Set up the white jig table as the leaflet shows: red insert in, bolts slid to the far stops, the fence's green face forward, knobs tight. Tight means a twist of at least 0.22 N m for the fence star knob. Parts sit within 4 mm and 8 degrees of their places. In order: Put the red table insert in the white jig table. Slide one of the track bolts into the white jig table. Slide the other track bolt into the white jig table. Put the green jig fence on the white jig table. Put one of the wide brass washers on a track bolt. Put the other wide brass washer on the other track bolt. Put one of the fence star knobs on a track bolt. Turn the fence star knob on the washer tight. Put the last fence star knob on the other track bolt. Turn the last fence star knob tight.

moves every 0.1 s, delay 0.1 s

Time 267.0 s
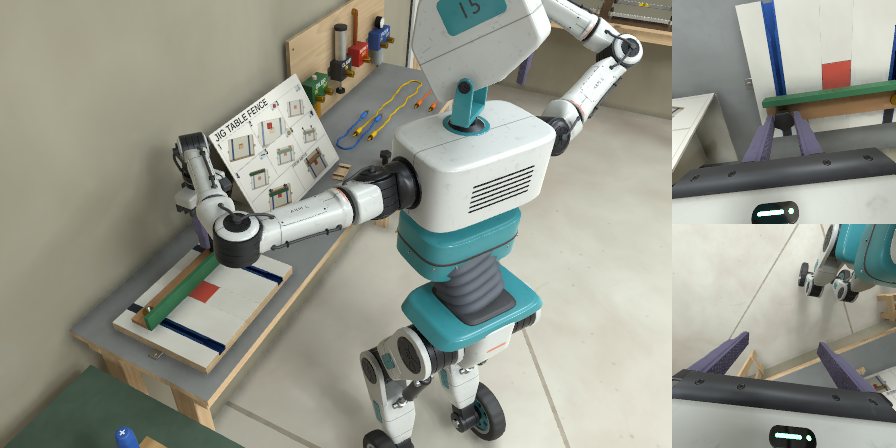C539 R619671608500600500412500452128e682638586 L425725508500600500436500423036e457665440

L500499500500552500500
L500499500500552501500e499503500
L500499500500553501500
L500499500500553500500
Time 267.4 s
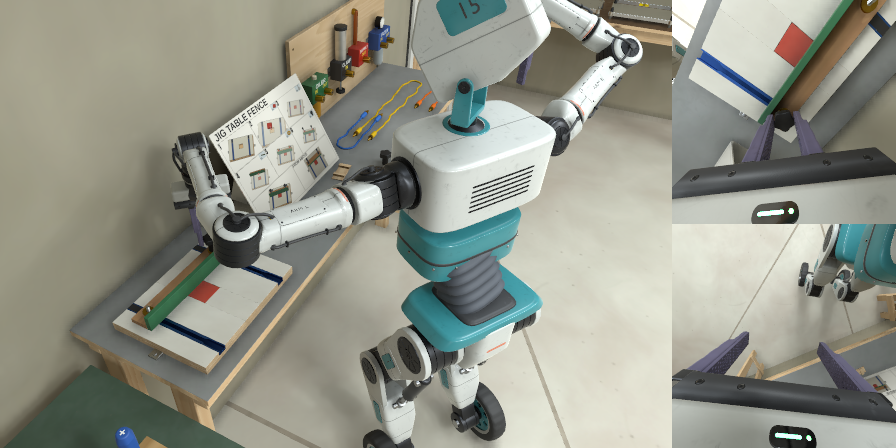C539 R619671608500600500412500452128e682638586 L425725508500600500400500492036e457665440

L500499500500552500500
L500499500500552500500
L500499500500552500500
L500499500500552500500
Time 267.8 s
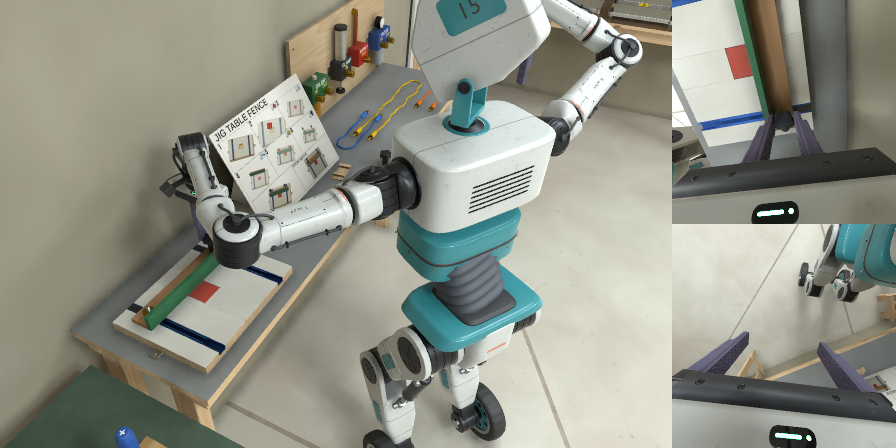C539 R619671608500600500412500452128e682638586 L425725508500600500426500567036e457665441

L500499500501552500500
L500499500501552500500
L500499500500552500500
L500498500500553500500
